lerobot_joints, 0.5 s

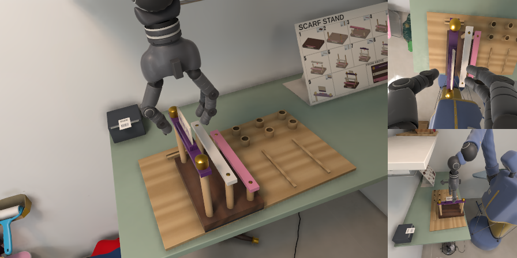R joints 154 1 -117 104 -50 56 -83, 558 178 272, 1 -4 -100, 17 -99 4, 60, tips 0 -42 177, 15 41 178, -15 40 179. Torso joints 421. Base. Camera 90 203 607, 78 -7 -62, -19 -97 -12
{"j1.pos": 154.2, "j2.pos": 0.7, "j3.pos": -116.8, "j4.pos": 103.6, "j5.pos": -49.8, "j6.pos": 56.3, "j7.pos": -82.7, "grip.pos": 39, "thumb_x.pos": 0.0, "thumb_y.pos": -42.1, "thumb_z.pos": 176.9, "index_x.pos": 15.2, "index_y.pos": 40.7, "index_z.pos": 178.2, "middle_x.pos": -15.2, "middle_y.pos": 40.1, "middle_z.pos": 178.6, "t1.pos": 421.1, "forward.pos": 0.0, "left.pos": 0.0, "turn_left.pos": 0.0}

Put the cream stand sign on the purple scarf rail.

{"j1.pos": 156.1, "j2.pos": 0.6, "j3.pos": -117.1, "j4.pos": 101.7, "j5.pos": -50.8, "j6.pos": 59.4, "j7.pos": -84.6, "grip.pos": 40, "thumb_x.pos": 0.0, "thumb_y.pos": -42.2, "thumb_z.pos": 176.8, "index_x.pos": 15.2, "index_y.pos": 40.9, "index_z.pos": 178.2, "middle_x.pos": -15.2, "middle_y.pos": 40.3, "middle_z.pos": 178.5, "t1.pos": 421.1, "forward.pos": -0.1, "left.pos": 0.0, "turn_left.pos": 0.0}
